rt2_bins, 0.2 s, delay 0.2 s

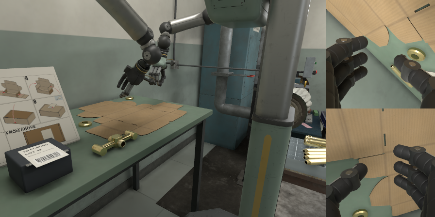R 508 -179 151, -1 25 -97, 0 97 25, 34, tips 0 -27 145, 23 25 146, 0 25 146, -23 25 146. L 503 113 149, 70 0 -71, -50 71 -49, 34, tips 0 27 145, 23 -25 147, 0 -25 147, -23 -25 147. Base. Camera -156 791 336, 52 -81 -28, -84 -55 2

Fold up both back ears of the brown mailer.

0 137 122 120 136 127 128 185 128 128 128 128 128 128 128 128 128 128 128 128 134 136 121 133 140 109 184 128 128 128 128 128 128 128 128 128 128 128 128 128 128 128
